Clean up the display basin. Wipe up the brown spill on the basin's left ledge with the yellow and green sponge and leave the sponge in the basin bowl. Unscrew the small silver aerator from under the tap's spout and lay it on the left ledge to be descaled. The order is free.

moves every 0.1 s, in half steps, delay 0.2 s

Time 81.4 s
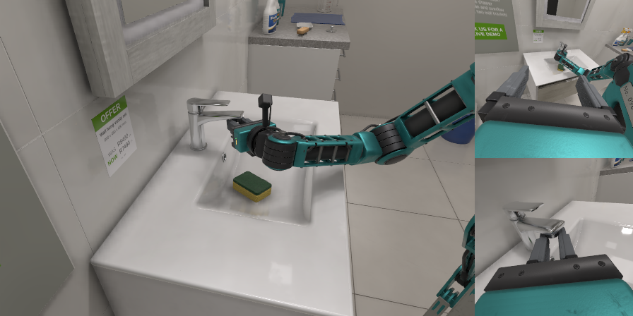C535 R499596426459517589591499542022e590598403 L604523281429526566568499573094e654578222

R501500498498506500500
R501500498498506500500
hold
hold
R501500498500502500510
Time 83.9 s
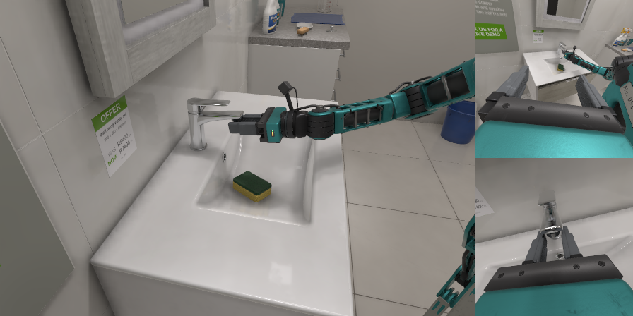C535 R498596424406517529530500595031e618584433 L604523281429526566568499573094e654578222

R499500496500462500500
R499500496500462500500
R501500496500462500500
R501500496500460500500
R501500496500460500500
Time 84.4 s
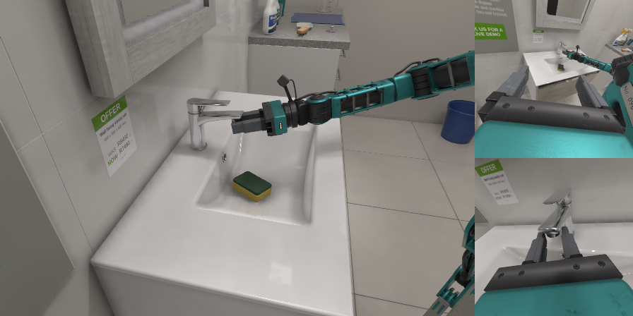C535 R498596423402518494494500600031e623574441 L604523281429526566568499573094e654578222

R501500496500462500500
R501500496500462500500
R501498496500462500500
R501500496500462500500
R500500494500462500500e455482501
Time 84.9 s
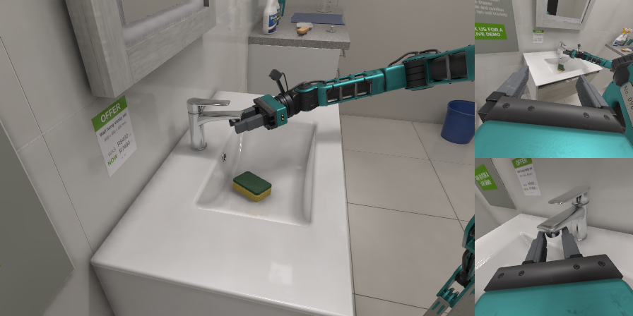C535 R498596423411518459458500591031e620569443 L604523281429526566568499573094e654578222

R500498494500468502500
R501498496500476502500
hold
R497498497500496500500
hold
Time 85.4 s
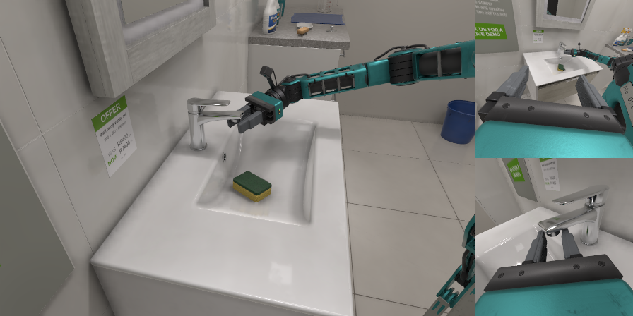C535 R499596422426517435434500576031e609565443 L604523281429526566568499573094e654578222

R497498497500500500469
hold
hold
hold
hold
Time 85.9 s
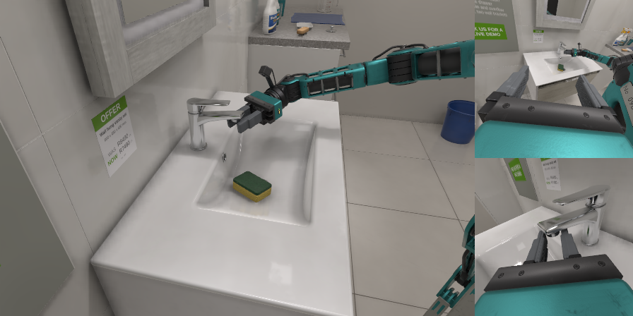C535 R499596422426518435434500575024e608565443 L604523281429526566568499573094e654578222

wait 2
R500498498500502500500
hold
R500498498500504502500
R500498498500506502500
R500498498500506500500
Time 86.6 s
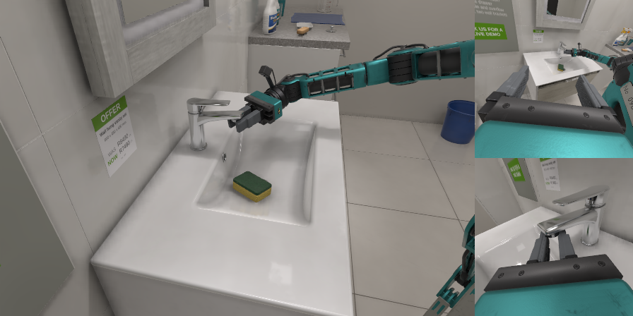C535 R498596422425518436435500576021e609565443 L604523281429526566568499573094e654578222

R500498498500506500500
R500498498500508500500
R500498498500508500500
R500498498500506502500
R500498498500506502500
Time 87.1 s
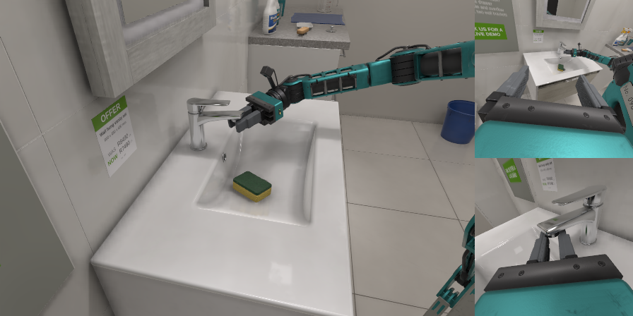C535 R498596422422518440439500579022e611565444 L604523281429526566568499573094e654578222

R500498498500506500500
R500498498500506500500
R500498498500508502500
R500498498500508502500
R500498500500506500500
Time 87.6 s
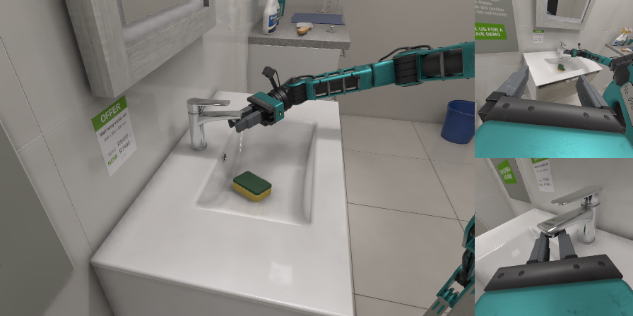C535 R498596422419518444443500582022e613566444 L604523281429526566568499573094e654578222

R500498500500506500500
R500498500500508500500
R500498500500508500500
R500498500500508500500
R500498500500508502500
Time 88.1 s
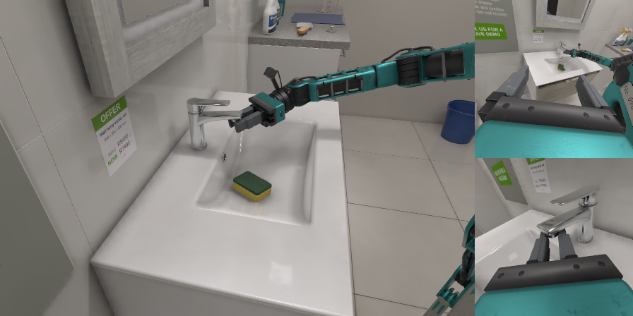C535 R498596422416518448447500585022e615567444 L604523281429526566568499573094e654578222

R502498500500508502500
R502498500500506500500
R502498500500506500500
R500498500500508500500
R500498500500508500500
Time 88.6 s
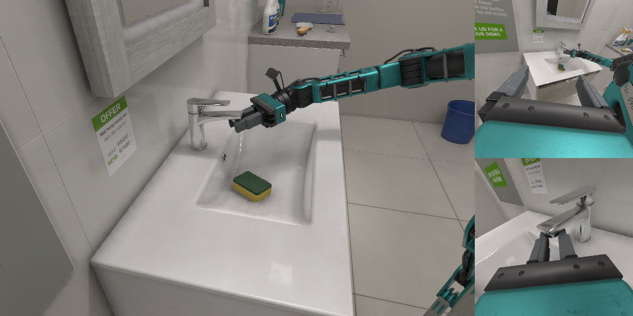C535 R498596422414518453452500588022e617567444 L604523281429526566568499573094e654578222

R502498500500508502500
R502498500500508502500
R502498500500508500500
R502498500500508500500
hold
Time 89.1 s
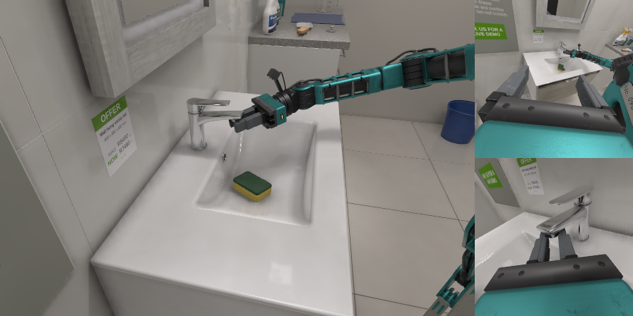C535 R498596422411518457457500590022e618568443 L604523281429526566568499573094e654578222

R502498500500508502500
R502498500500508502500
R502498500500508500500
R502498500500508500500
R502498500500508500500
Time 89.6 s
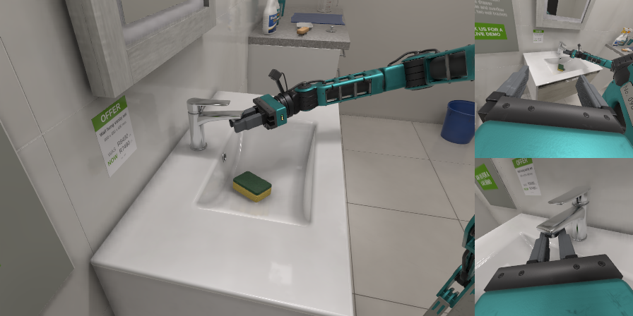C535 R498596423409518462461500592022e619568443 L604523281429526566568499573094e654578222

R502498500500508502500
R502498500500508502500
R502498500500508500500
R502498500500508500500
R502498500500508500500
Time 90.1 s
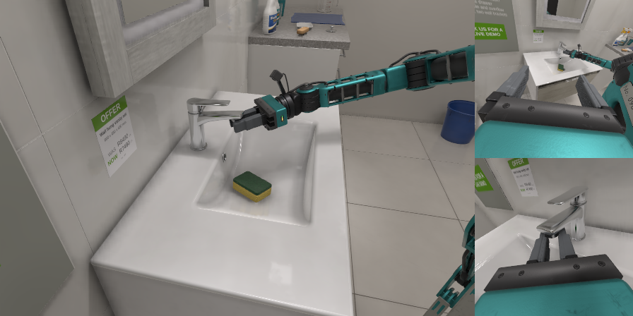C535 R498596423407518466466500594022e620569443 L604523281429526566568499573094e654578222

hold
hold
R502498500500504502500
R502498500500506502500
R502498500500508502500
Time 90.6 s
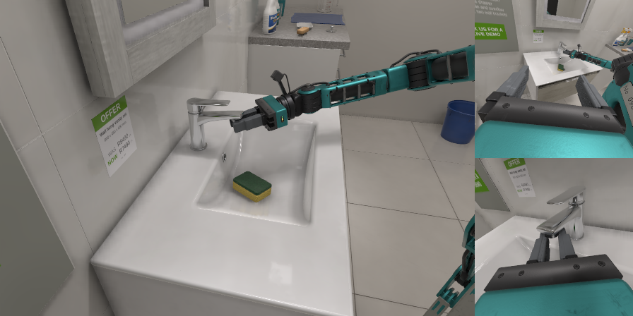C535 R498596423406518470470500595022e621569443 L604523281429526566568499573094e654578222

R502498500500508500500
R502498500500508500500
R502498500500508500500
R502498500500508502500
R502498500500508502500
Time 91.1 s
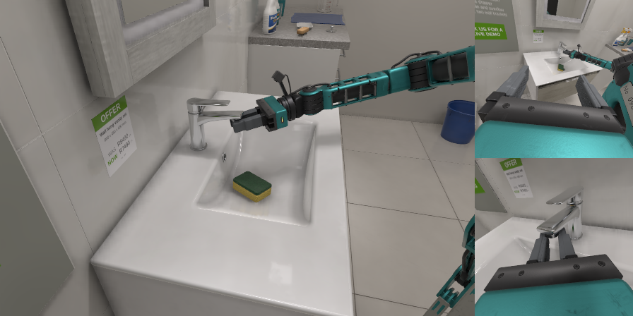C535 R498596423405518474474500596022e622569443 L604523281429526566568499573094e654578222

R502498500500508500500
R502498500500508500500
R502498500500508500500
R502498500500508500500
R502498500500508500500
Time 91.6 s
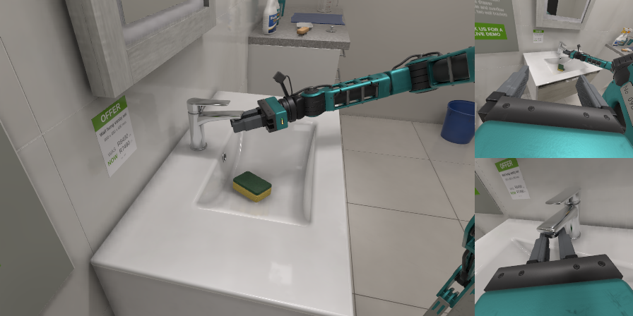C535 R498596423404518479479500598022e622570443 L604523281429526566568499573094e654578222

R502498500500508502500
R502498500500508502500
R502498500500508500500
R502498500500508500500
R502498500500508500500
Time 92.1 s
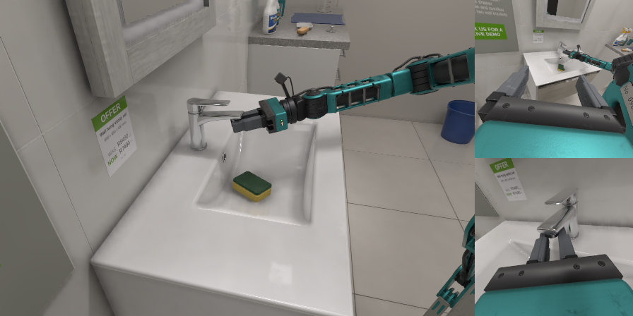C535 R498596423403518484484500599022e623571442 L604523281429526566568499573094e654578222

R502498500500508500500
R502498500500508500500
R502498500500508500500
R502498500500508502500
hold
